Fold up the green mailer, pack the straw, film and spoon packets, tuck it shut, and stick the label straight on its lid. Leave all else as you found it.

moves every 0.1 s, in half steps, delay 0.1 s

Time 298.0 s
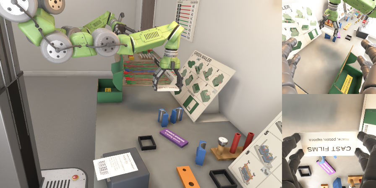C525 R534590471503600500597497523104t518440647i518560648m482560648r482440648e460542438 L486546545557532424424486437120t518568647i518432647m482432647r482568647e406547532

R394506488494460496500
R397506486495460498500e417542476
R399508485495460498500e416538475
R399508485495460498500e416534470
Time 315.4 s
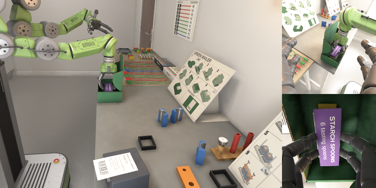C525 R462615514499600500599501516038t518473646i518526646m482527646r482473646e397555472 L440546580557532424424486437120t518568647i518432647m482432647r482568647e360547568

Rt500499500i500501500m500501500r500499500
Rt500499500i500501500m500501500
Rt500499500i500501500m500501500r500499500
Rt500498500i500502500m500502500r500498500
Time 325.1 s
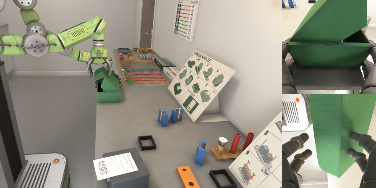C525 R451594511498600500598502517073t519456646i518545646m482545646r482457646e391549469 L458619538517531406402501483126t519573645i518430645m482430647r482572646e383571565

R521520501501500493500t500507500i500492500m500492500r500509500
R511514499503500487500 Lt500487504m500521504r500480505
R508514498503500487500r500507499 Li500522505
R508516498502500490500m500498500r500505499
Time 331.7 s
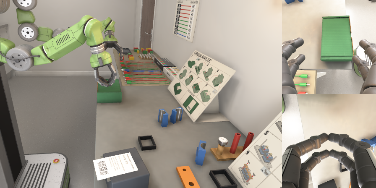C525 R471586455529595508593470519000t519491644i518507644m482508644r482493644e384560449 L463577543518569430402509483098t518562647i518448647m482445647r482554647e382555560

R525492385500498487500 L498498501499500498500t500491499i500512500m500512500r500488500
R519494381502498486500 Lt500491499i500512500m500512500r500488500
R510494381503498483500m500503501r500497501 Lt500491500i500512500m500512500r500488500
R503494380503498483500 Lt500490500i500512500m500512500r500488500
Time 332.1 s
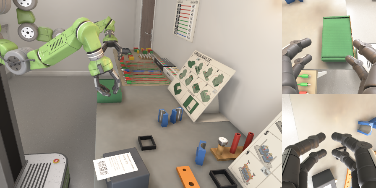C525 R476585431537592511590461520011t519486646i518513646m482513646r482487646e386561442 L463577543519569430402509483071t518550646i518463647m482460647r482539647e382555560

R498496378502496481500 Lt500490500i500512500m500512500r500488500
R491496377504496480500 Lt500490500i500512500m500512500r500488500
R483496381504496480500 Lt500489500i500513500m500512500r500488500
R477498382504496480500 Lt500488500i500512500m500512500r500488500
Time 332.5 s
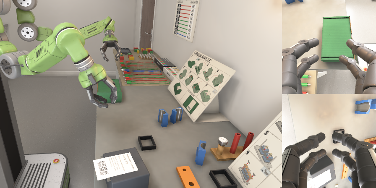C525 R476584407549586515583449521012t519486646i518514646m482514646r482486646e385563433 L463577543519569430402509483043t518536647i518477647m482475647r482525647e382555560

R473498382504496480500 Lt500488500i500506500m500507500r500493500
R470498381503496479500 Lt500488500i500504500m500506500r500494500
R469498384503496479500 Lt500488500m500504500r500496500
R466500383505496478500 Lt500497499i500506498m500506498r500494498
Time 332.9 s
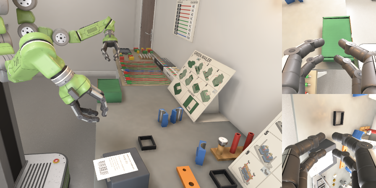C525 R471584382560578520574437522012t519486646i518514646m482514646r482486646e384563422 L463577543519569430402509483020t518521647i518484647m482483647r482517647e382555560

R467498385505496478500 Lt500490496i500518493m500519493r500481493
R467498385503496479500 Lt500496500i500499500m500500501r500500501
R467498385504496480500 Lt500494499i500505498m500505498r500495498
R474498412504498485500 Lt500503502i500491503m500492502r500508502
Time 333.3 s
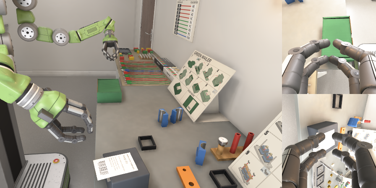C525 R465584358570567526563426522012t519486646i518514646m482514646r482486646e384559407 L463577543519569430402509483007t518514645i518491645m482491645r482509645e382555560

R486498458 Lt500501501
Lm500494502r500506502
R499496507497500499500
hold
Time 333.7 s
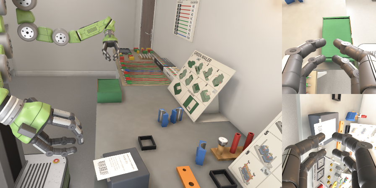C525 R464584352572564526560423522012t519486646i518514646m482514646r482486646e384558403 L463577543519569430402509483013t518515646i518486646m482485646r482514646e382555560

hold
hold
hold
hold
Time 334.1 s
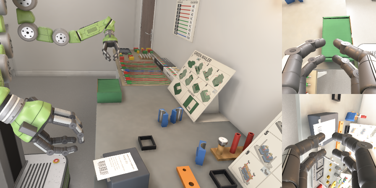C525 R464584353572564526560423522012t519486646i518514646m482514646r482486646e384558403 L463577543519569430402509483013t518515646i518486646m482485646r482515646e382555560

R497498504 L497502504
R498498505
Re504514496
hold
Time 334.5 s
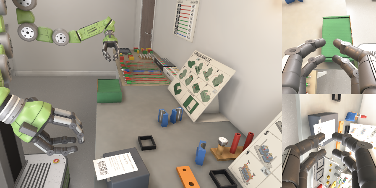C525 R464584353572564526560423522012t519486646i518514646m482514646r482486646e384558404 L463578543519569430402509483013t518515646i518486646m482485646r482515646e382555560

L498498501
R502508499501500497500
R513546494505500488500
R526586489507498479500
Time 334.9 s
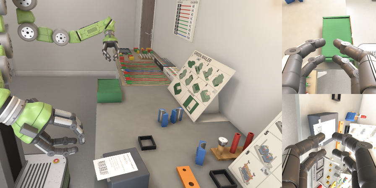C525 R466587352574562527558421521012t519486646i518514646m482514646r482486646e384560403 L463578543519569430402509483013t518515646i518486646m482485646r482515646e382555560

R534608488509498473500
R538600490508498476500
R536566500505500484500
R535528507t500503500i500497500m500498500r500503500
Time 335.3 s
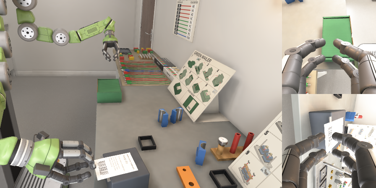C525 R474606351581548533545412517012t519486646i518514646m482514646r482486646e387563398 L463578543519569430402509483013t518515646i518486646m482485646r482515646e382555560

R529504513t500501499i500498499r500502499
R521492512t500501499i500497499
R511486508t500500501i500499500m500500501r500500501
R504484503t500501500i500499500m500499499r500501500
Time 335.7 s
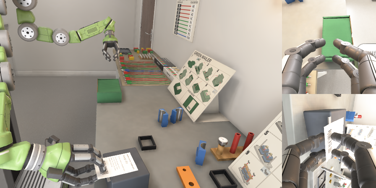C525 R479606353582547532544412517008t519488646i518511646m482512646r482488646e389562398 L463578544519569430402509483013t518515646i518486646m482485646r482515646e382555560

Ri500499500m500499499
Rt500502500m500498500r500501500
Rt500501500m500498500r500501500
R496496502499500498500t500501501i500499501m500499501r500501501
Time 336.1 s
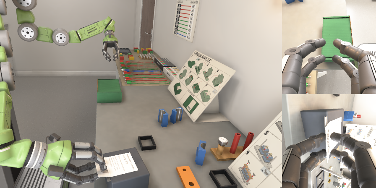C525 R479605353582547532544412517005t519489646i518510646m482511646r482489646e389562398 L463578543519569430402509483013t518515646i518486646m482485646r482515646e382555560

Rt500504501i500497501m500496501r500504501
Ri500496500
Rt500506500i500495500m500495500r500505500
R498498501t500503499i500496499m500496499r500504499
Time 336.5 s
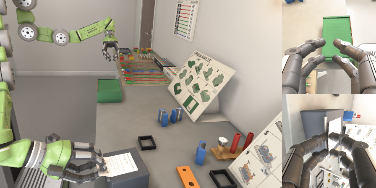C525 R479605353582547532544412517000t519493647i518508647m482508647r482492647e389563399 L463578543519569430402509483013t518515646i518486646m482485646r482515646e382555560

Rm500497498
R498486501
R498466501501500497500
R496448500504500494500i500498499
